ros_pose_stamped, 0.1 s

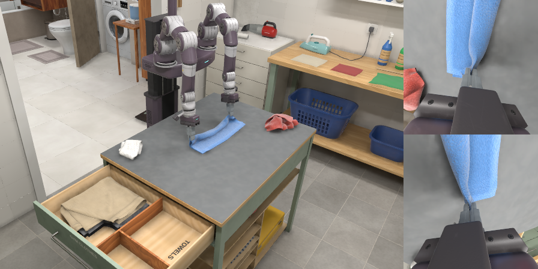R 368 -327 902, 22 -10 -97, 97 1 22, 5. L 373 34 902, 23 -11 -97, -97 0 -23, 4. Base. Camera 1362 -1584 1911, -51 69 -52, 79 61 4
right_pose: {position: {x: 0.3685, y: -0.3270, z: 0.9021}, orientation: {x: 0.701, y: 0.703, z: 0.045, w: 0.114}}
right_gripper: {position: 0.0049}
left_pose: {position: {x: 0.3732, y: 0.0340, z: 0.9019}, orientation: {x: -0.698, y: 0.705, z: -0.120, w: 0.042}}
left_gripper: {position: 0.0042}
base: {forward: 0.0000, left: 0.0000, turn_left: 0.000}

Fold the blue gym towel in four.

right_pose: {position: {x: 0.3548, y: -0.3279, z: 0.8908}, orientation: {x: 0.699, y: 0.702, z: 0.046, w: 0.128}}
right_gripper: {position: 0.0062}
left_pose: {position: {x: 0.3600, y: 0.0342, z: 0.8911}, orientation: {x: -0.697, y: 0.704, z: -0.133, w: 0.043}}
left_gripper: {position: 0.0011}
